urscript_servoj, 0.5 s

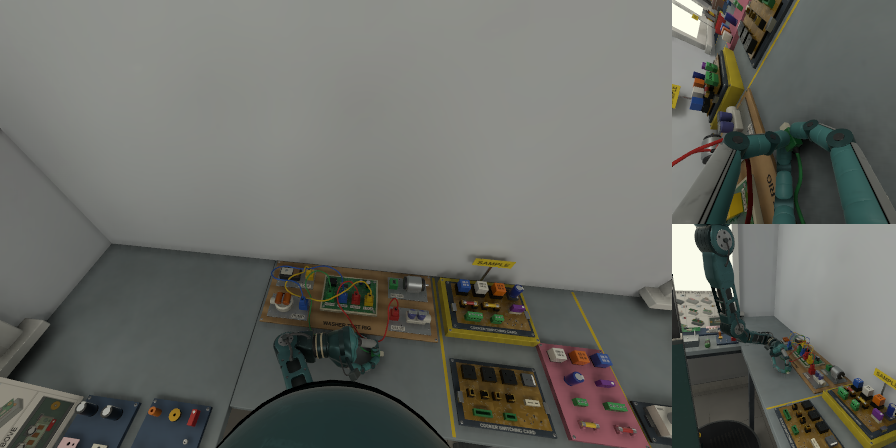R joints -23 4 63 -88 -111 -68, 358 -117 24, 4 -83 -56, -3 56 -83, 7, tips 0 -1 146, 15 8 151, -14 8 151. Torso joints 731. Base. Camera 110 -1 824, 67 -2 -74, -2 -100 0
servoj([-0.4014, 0.0748, 1.1048, -1.5322, -1.9359, -1.1945])
rq_move(243)
set_thumb([0.000, -0.001, 0.146])
set_index([0.015, 0.008, 0.151])
set_middle([-0.014, 0.008, 0.151])
set_torso([0.731])
set_base([0.000, 0.000, 0.0000])

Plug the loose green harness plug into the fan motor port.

servoj([-0.1827, -0.2073, 1.6920, -1.5368, -1.8232, -1.3366])
rq_move(250)
set_thumb([0.000, 0.006, 0.141])
set_index([-0.010, -0.006, 0.135])
set_middle([0.010, -0.006, 0.135])
set_base([0.000, 0.000, 0.0001])
